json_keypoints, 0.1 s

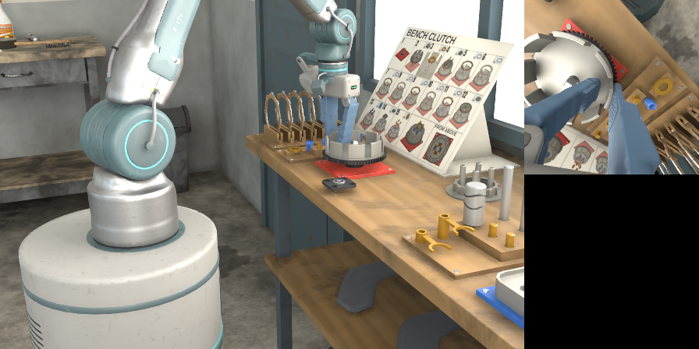R 533 108 47, 1 0 -100, -21 98 0, 19. Base. Camera -291 -1059 437, 46 83 -31, 87 -49 -3
{"arm": {"points": [532.0, 107.7, 167.0, 537.0, 88.2, 47.1, 528.7, 126.8, 47.0]}, "base": [0.0, 0.0, 0.000]}

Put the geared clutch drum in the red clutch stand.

{"arm": {"points": [532.4, 108.6, 166.6, 537.2, 88.1, 46.8, 528.9, 127.2, 46.4]}}
